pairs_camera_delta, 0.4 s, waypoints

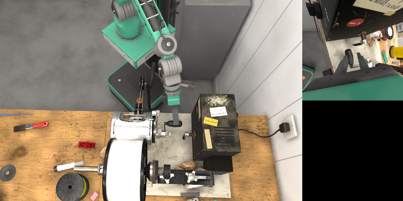R 111 82 1012, 15 81 56, -4 57 -82, 35. Camera 1069, -2 -38 -93

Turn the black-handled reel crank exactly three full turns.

position x=+2 y=+50 z=+31 rotation rx=+2.8 ry=+0.1 rz=-0.1
